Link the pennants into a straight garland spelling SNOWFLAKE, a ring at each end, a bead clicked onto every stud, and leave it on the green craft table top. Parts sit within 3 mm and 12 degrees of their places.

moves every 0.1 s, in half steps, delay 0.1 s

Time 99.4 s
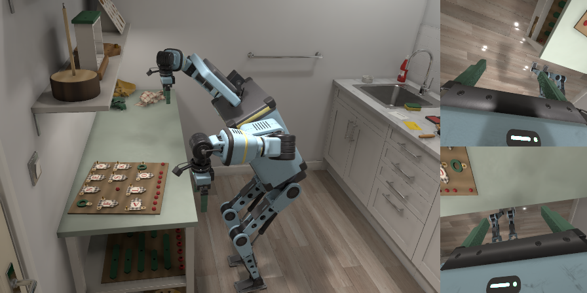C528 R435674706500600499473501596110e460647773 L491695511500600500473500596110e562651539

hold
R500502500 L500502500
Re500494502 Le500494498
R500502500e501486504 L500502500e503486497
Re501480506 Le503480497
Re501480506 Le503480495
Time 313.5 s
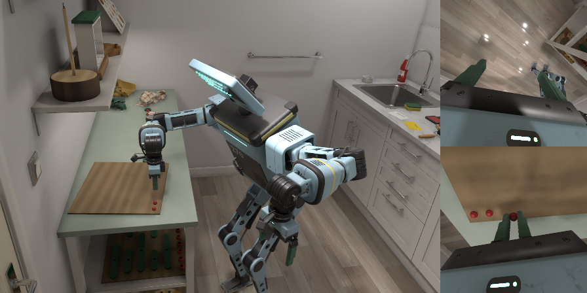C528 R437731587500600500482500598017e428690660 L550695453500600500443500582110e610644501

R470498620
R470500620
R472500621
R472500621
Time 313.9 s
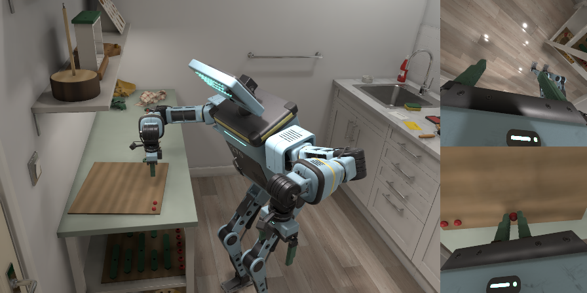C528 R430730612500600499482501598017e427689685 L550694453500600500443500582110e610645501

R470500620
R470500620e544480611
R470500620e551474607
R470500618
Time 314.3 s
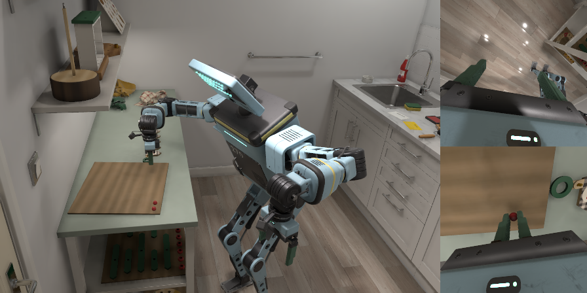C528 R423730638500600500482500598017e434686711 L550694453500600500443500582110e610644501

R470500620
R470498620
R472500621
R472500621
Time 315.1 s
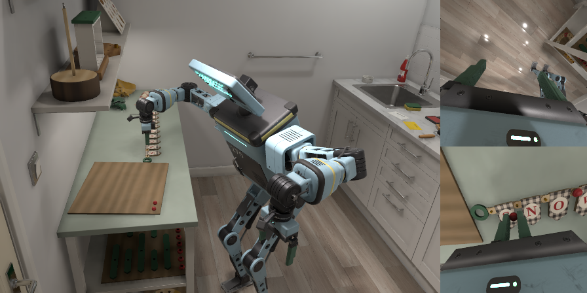C528 R409730689500600500481500598017e460676744 L550694453500600500443500582110e610645501

R479518588
R486528558e522500513
R494532527
R497524505
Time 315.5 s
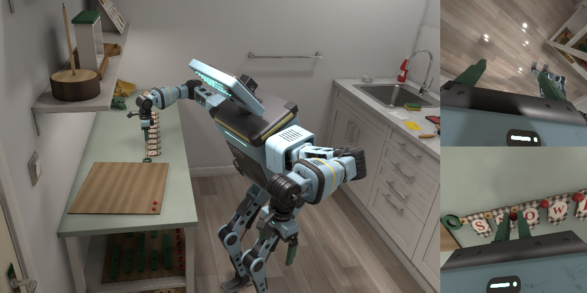C528 R405735705500600500482500598017e468673748 L550694453500600500443500582110e610644501

hold
R500502498
hold
hold
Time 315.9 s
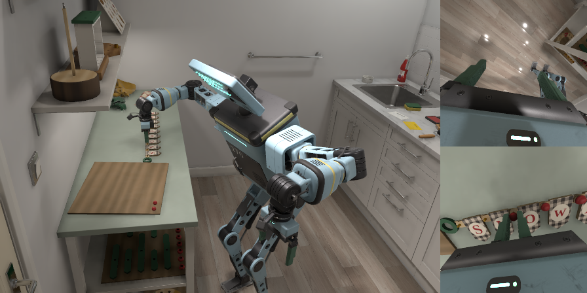C528 R404737705500600500482500598017e468674748 L550695453500600500443500582110e610644501

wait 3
R502506500
R504512499
R502516499
R500518500
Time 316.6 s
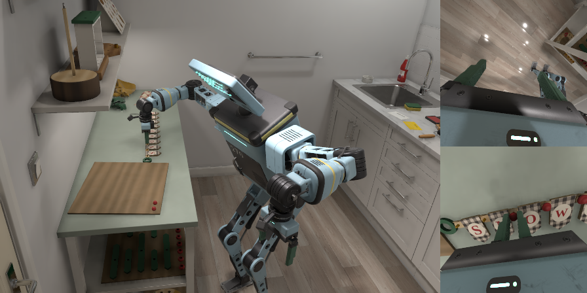C528 R405739705500600500482500598017e468674748 L550695453500600500443500582110e610644501

R500518500
R502518500
R500516500
R500520500
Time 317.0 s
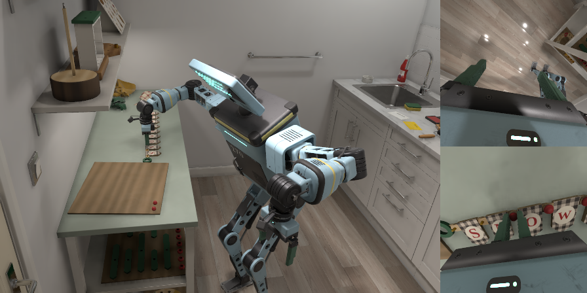C528 R405741705500600500482500598017e467674748 L551695453500600500443500582110e610644501

R500520500
hold
R502512500
R502506500
R502498500
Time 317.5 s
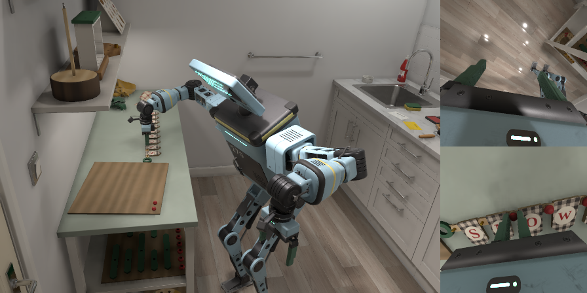C528 R405741705500600500482500598017e467674748 L551695453500600500443500582110e610644501

R500492500
R500492500
hold
hold
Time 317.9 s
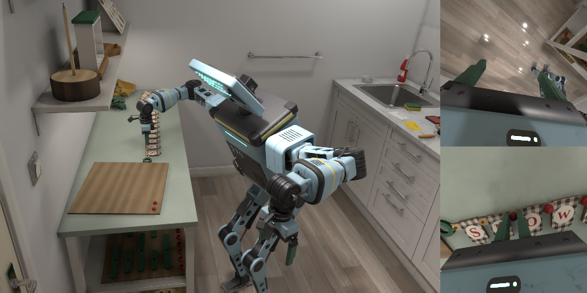C528 R405740705500600500482500598017e467674748 L550694453500600500443500582110e610644501

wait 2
R500502500
R500506500
hold
R500502500500500500516
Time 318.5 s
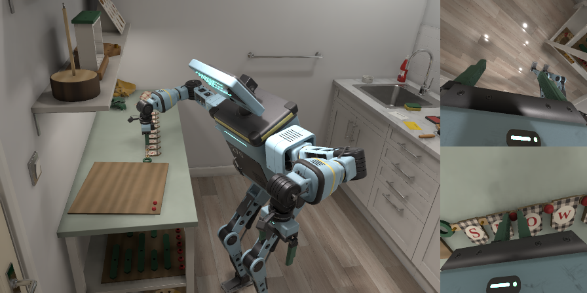C528 R405741705500600500482500598017e467674748 L550694453500600500443500582110e610644501

hold
hold
hold
R500498500
R500486500
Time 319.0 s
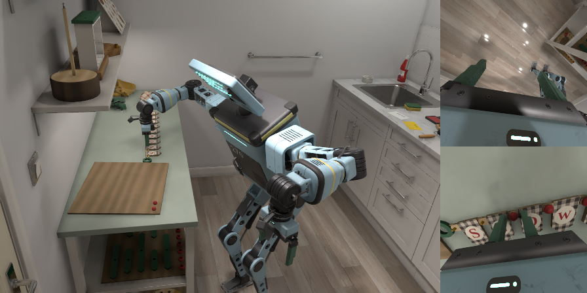C528 R405741705500600500482500598033e467674748 L550694453500600500443500582110e610644501

R500472498
R505454481
R510446457
R517462420
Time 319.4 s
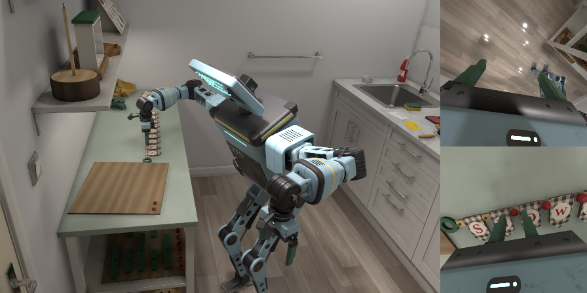C528 R405735703500600500482500598033e468673748 L550694453500600500443500582110e610644501

R524486389
R527498375
R528500373
R528500373
